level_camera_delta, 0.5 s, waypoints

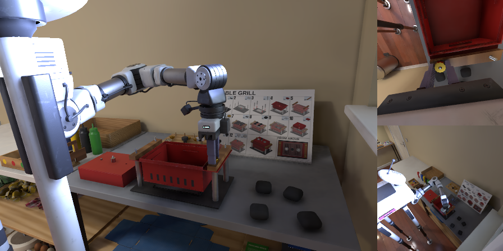R 53 276 616, 0 100 0, 36 0 93, 26. Base. Camera 423, -2 28 96, 100 6 0

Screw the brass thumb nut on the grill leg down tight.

R500501500500626500474 B500500500
